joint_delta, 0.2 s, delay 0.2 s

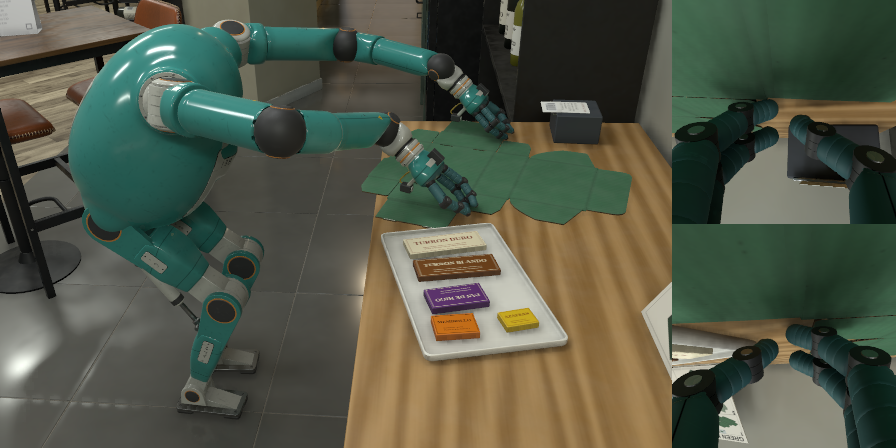R joints 115 68 -90 102 37 -72 8, 705 -264 803, 74 -29 -61, 36 93 -1, 6, tips 0 -13 145, 12 10 146, -12 11 147. L joints 105 51 -68 63 63 -39 -62, 830 153 804, 74 -25 -62, 32 95 0, 8, tips 0 13 145, 12 -13 148, -12 -11 147. Torso joints 309. Base. Camera 599 -1519 1487, -12 86 -50, 99 11 -3

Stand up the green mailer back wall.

R495521501569489474517504t500500501i500508503m500500500 L443608518748339407736503t500500500i500494502m500500500 B500500500
